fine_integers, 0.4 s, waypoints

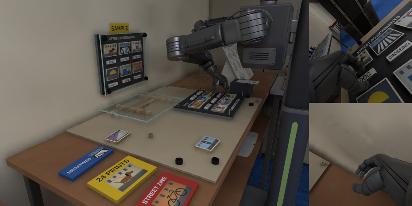R 544 -301 202, 0 0 -100, 98 -18 0, 24, tips 13 21 104, 20 57 105, 6 58 105, -8 34 55, -18 33 50. L 250 -103 48, 0 0 -100, 100 6 0, 23, tips 12 -21 104, 20 -56 105, 6 -57 106, -9 -35 48, -18 -34 44. Base. Camera -80 1068 394, 51 -80 -32, -85 -53 -2
54352,-30088,20196,24170,20062,94,2374,1269,2101,10435,2019,5709,10528,566,5761,10547,-819,3377,5516,-1822,3284,4992,25004,-10337,4824,21552,22819,31,2335,1217,-2050,10419,1971,-5591,10520,596,-5699,10550,-872,-3509,4820,-1808,-3438,4399,0,0,0

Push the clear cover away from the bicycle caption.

54369,-30041,20213,24164,20054,70,2388,1284,2069,10439,2015,5630,10526,568,5761,10548,-819,3378,5527,-1807,3285,4998,28655,-3501,7275,15985,27021,67,889,1258,-2693,10451,1972,-4880,10555,509,-4804,10539,-880,-3395,5556,-1733,-3308,4970,2,-4,0
